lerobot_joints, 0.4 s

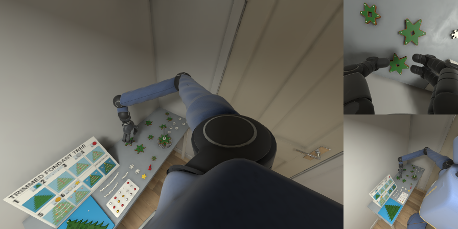R joints 71 53 -90 99 -76 -13 24, 707 -364 93, -2 2 -100, -35 94 2, 50, tips 0 -37 160, 15 36 162, -15 35 161. Torso joints 897. Base. Head -55 43. Camera 106 -77 898, 42 -60 -68, -82 -57 0
{"j1.pos": 70.8, "j2.pos": 52.8, "j3.pos": -90.3, "j4.pos": 98.9, "j5.pos": -76.2, "j6.pos": -12.5, "j7.pos": 23.9, "grip.pos": 33, "thumb_x.pos": 0.0, "thumb_y.pos": -37.1, "thumb_z.pos": 159.7, "index_x.pos": 15.2, "index_y.pos": 35.5, "index_z.pos": 161.6, "middle_x.pos": -15.2, "middle_y.pos": 34.9, "middle_z.pos": 161.2, "t1.pos": 897.1, "forward.pos": 0.0, "left.pos": 0.0, "turn_left.pos": 0.0, "pan.pos": -55.3, "tilt.pos": 42.6}

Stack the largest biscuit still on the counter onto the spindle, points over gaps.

{"j1.pos": 73.3, "j2.pos": 49.7, "j3.pos": -96.7, "j4.pos": 94.1, "j5.pos": -70.9, "j6.pos": -11.8, "j7.pos": 22.5, "grip.pos": 33, "thumb_x.pos": 0.0, "thumb_y.pos": -37.0, "thumb_z.pos": 159.7, "index_x.pos": 15.2, "index_y.pos": 35.6, "index_z.pos": 162.0, "middle_x.pos": -15.2, "middle_y.pos": 35.2, "middle_z.pos": 161.3, "t1.pos": 896.6, "forward.pos": 0.2, "left.pos": 0.0, "turn_left.pos": 0.0, "pan.pos": -55.3, "tilt.pos": 42.6}
